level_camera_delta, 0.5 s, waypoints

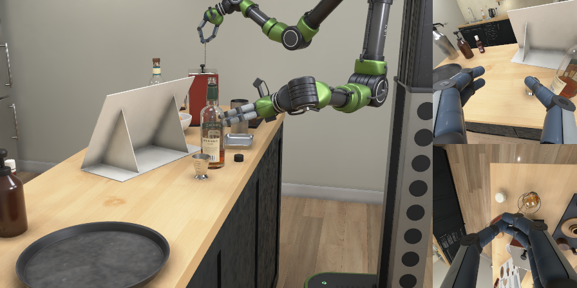R -61 237 2435, -42 90 3, 90 43 -7, 0, tips 0 -4 144, 12 3 146, -12 3 146. L 29 363 1430, -94 33 9, 18 26 95, 68, tips 0 43 145, 12 -42 147, -12 -42 146. Base. Camera 1491, 0 29 96, 100 1 0

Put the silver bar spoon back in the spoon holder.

R501501500500500500500t500505498i500496498m500495498 L498501500500500500501t500500500i500499500m500500500 B500500500
